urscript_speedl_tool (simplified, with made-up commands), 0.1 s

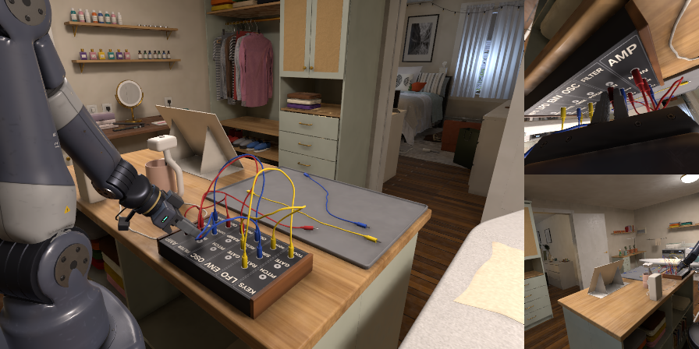R -166 393 683, 61 73 31, -44 -1 90, 10. Base. Camera 470, 0 34 94, 100 1 0

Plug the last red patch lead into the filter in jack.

speedl(in_tool([0.015, 0.000, 0.016, 0.00, 0.00, 0.00]), a=5)
rq_move(255)
set_base([0.000, 0.000, 0.00])
